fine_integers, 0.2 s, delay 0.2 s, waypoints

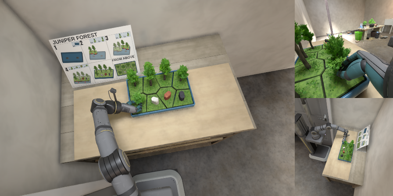R 592 -10 81, 54 -52 -67, -71 -70 -3, 8, tips 13 28 105, 17 49 106, 4 47 106. Base. Camera 260 -72 961, 37 1 -93, -15 -99 -7
59239,-1026,8054,24193,-10322,11035,755,1297,2775,10485,1720,4885,10634,377,4694,10555,0,0,0

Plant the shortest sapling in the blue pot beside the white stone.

56567,535,10145,24190,-10319,11028,2825,1290,1847,10488,1711,6009,10547,376,5862,10569,-12,43,1
